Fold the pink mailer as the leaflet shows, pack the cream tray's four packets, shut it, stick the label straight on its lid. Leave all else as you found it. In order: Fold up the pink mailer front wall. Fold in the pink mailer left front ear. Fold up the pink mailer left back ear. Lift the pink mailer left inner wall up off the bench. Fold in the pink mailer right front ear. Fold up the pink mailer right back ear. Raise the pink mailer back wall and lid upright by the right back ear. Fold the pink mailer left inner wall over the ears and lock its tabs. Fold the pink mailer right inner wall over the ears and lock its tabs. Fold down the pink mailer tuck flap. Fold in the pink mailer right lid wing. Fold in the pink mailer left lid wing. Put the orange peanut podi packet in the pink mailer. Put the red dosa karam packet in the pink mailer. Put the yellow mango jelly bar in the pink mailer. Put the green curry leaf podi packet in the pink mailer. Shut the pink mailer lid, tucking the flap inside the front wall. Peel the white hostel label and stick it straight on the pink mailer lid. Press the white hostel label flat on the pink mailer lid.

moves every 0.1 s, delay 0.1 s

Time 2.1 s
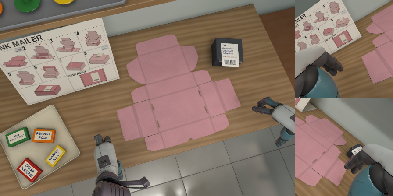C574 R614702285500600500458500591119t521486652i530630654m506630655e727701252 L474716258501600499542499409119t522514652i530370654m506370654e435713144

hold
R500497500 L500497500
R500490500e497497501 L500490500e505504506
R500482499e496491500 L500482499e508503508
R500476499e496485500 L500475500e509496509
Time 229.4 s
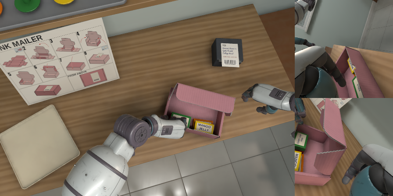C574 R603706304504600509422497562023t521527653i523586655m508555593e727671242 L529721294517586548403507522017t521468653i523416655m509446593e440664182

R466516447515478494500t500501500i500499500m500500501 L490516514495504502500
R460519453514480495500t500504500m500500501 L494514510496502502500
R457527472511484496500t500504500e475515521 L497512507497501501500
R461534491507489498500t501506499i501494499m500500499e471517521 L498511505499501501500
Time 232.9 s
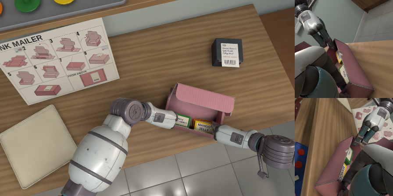C574 R580731286504591541403494524000t521545653i524573655m508554593e716684249 L524734301518591538405506529000t522457653i525431655m509446590e446669192

R501496509496497501500i502486495 L499494502495497501500m500500496
R501494514495494501500t500510497m500500496 L498494502495494501500m500500496e502489504
R500495519496491501500i502487496m500500496 L496495500496491501500i502513496m500500496
R499496523497488501500m500500496 L494495498497488501500
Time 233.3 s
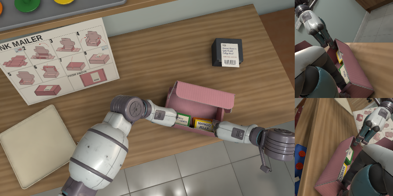C574 R580730289501593536402494519000t522545653i524570655m508554589e717683249 L524732302515593533403507524000t522456653i524431655m509446585e447667193

R498497526497485500500m500500496e495490505 L493496497497486500500m500500496
R496497529497484500500 L494496497498484500500
R495496531497484500500m500500496 L494496498498484500500
R494497530496485500500 L495496499497485500500m500499498e495486491
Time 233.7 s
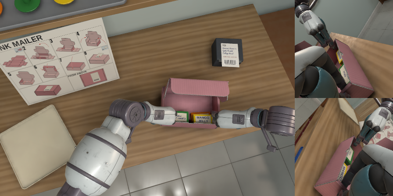C574 R578728300494594532400494500000t522545653i524570655m508554584e715679251 L521731301508595531400507504000t522456653i524431655m509446580e445663189

R494494530493487499500m500501497 L495493502494487499500e500486499
R494491529491489499500 L496490506491489498500e505488507
R493489525488492498500 L495489510488492498500e510489514
R494488521487495497500m500501498 L495488512487495498500
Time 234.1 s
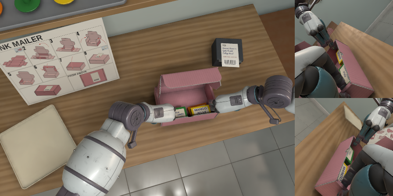C574 R576726312489597522402493481000t522545653i524570655m508555580e706680257 L519728302503597524401507484000t522456653i524431655m509445578e444658189

R495487518487498497500 L496487514487498498500
R497489514488500497500 L496489513488499497500
R498490513489500497500 L497490513489500498500
R498492512490500497500 L497492511490500498500
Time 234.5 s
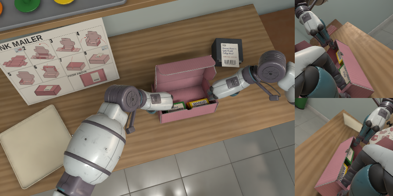C574 R574722319492600502403492478000t522545653i524570655m508556578e693679263 L518724307506600506403507478000t522456653i524431655m509445578e451656198

R498494510492500497500 L498493510491500498500
R499495507494500498500 L498495507493500499500
R499496504496500499500 L498496505496500500500
R500498503498500499500 L499497503497500500500
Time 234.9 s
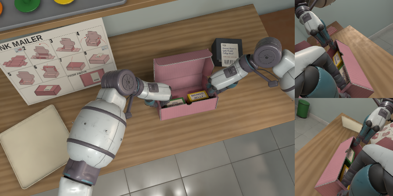C574 R573719323495599490403493478000t521545653i524570655m508556578e685678267 L517721310509599492403507478000t522456653i524431655m509445578e458657205

R500499502499500499500
R500500501499500499500
L499500500
hold
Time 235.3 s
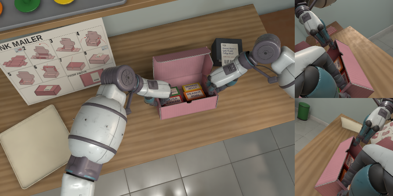C574 R572718324496599487403493478000t521545653i524570655m508556578e683678268 L517720311510599490403507477000t521456653i524431655m509445578e459657207

hold
hold
R502502496503500501500e509497497 L501502496503500501500e494495495
R503504492507500501500 L502504492506500502500
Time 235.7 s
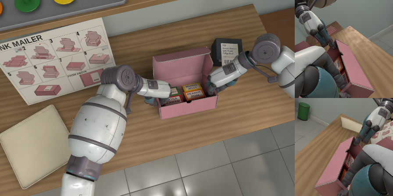C574 R572718324496599487403493479000t521545653i524570655m508556578e682678268 L517721311509599490403507477000t521456653i524431655m509445578e459657207

R504507487511500502500 L503506486511500502500
R505511482515500503500 L503509482515500503500
R505514480517500504500 L504513480517500504500
R505515480518500505500 L504514480518500504500e475499466
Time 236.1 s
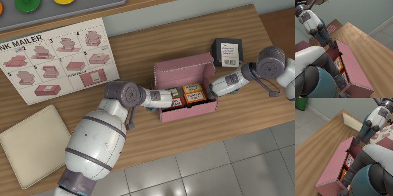C574 R574722319493600505403494478000t521546653i524570655m508556578e692678264 L518724306505600507403507478000t521456653i524431655m509445578e452656199

R505515483517499505500 L504514482517500504500
R505515485515499504500e527503485 L503513484515501503500
R504513487513500503500 L503512487513501502500
R503512489511500503500 L502511490512500502500
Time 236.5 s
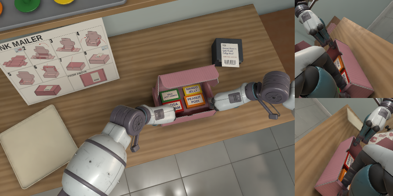C574 R575728313487595527403494476000t521546653i524571655m508556578e705681257 L519730300500596529402506480000t522456653i524431655m509445578e443656186

R502511492508499502500 L501509492509500502500
R502508494506499502500t501507498i502490497 L501507494507500501500t501492498i502510497
R501504497504500501500t500503499i500497499 Lt500497499i500503499
R501502498t500499500i500501500 Lt500501500i500499500
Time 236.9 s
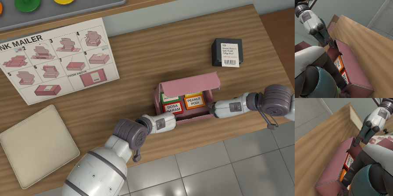C574 R576731311484591538403493475000t521546653i524571656m508556578e710682254 L520734298498591541402507480000t521456653i525431656m509445578e439658180

hold
Rt501499500 Lt500501500
Rt501499500i500500499 Lt500501500i500499500
Rt501497500i500502499 Lt500503500i499497500
